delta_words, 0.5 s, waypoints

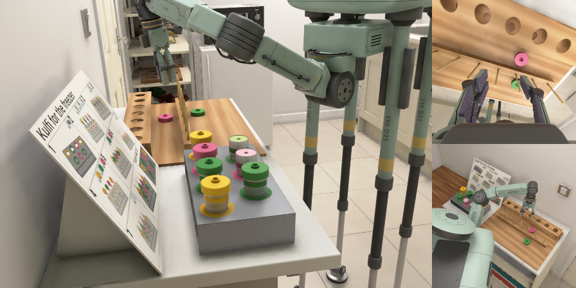R -170 263 1233, 13 99 5, -44 2 90, 63. Base. Camera 1296, -2 37 93, 100 4 0

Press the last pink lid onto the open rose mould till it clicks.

R left 23 down 63 away 58 tipaway 1 cw 7 tipright 1 B500500500
